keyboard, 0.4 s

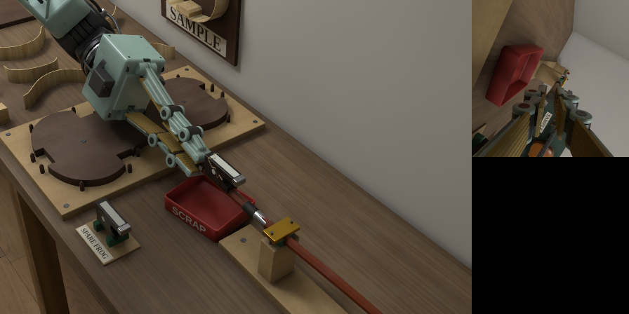R -34 580 695, 61 16 -78, 37 -92 10, 14. Camera 657, 3 64 77, 100 -5 0

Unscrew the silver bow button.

> d1 s1 k1 j2 x2
